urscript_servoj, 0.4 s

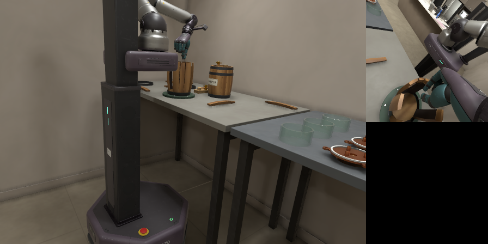R joints -80 60 -78 102 37 101 137, 348 147 1033, 0 1 -100, -87 -49 0, 0, tips 15 36 124, 16 56 126, 6 43 74, -10 40 66, -22 39 60. Torso joints 747. Base. Camera -503 -979 1073, 59 76 -29, 80 -60 6
servoj([-1.3922, 1.0394, -1.3624, 1.7791, 0.6416, 1.7661, 2.3887])
rq_move(255)
set_thumb([0.015, 0.036, 0.124])
set_index([0.016, 0.056, 0.126])
set_middle([0.006, 0.043, 0.074])
set_ring([-0.010, 0.040, 0.066])
set_little([-0.022, 0.039, 0.060])
set_torso([0.747])
set_base([0.000, 0.000, 0.0000])

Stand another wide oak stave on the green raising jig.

servoj([-1.3812, 1.0965, -1.3320, 1.8013, 0.6937, 1.7206, 2.3763])
set_thumb([0.015, 0.038, 0.124])
set_index([0.017, 0.056, 0.126])
set_middle([0.006, 0.044, 0.074])
set_ring([-0.010, 0.041, 0.066])
set_little([-0.021, 0.039, 0.060])
set_torso([0.748])
set_base([0.000, 0.000, 0.0003])
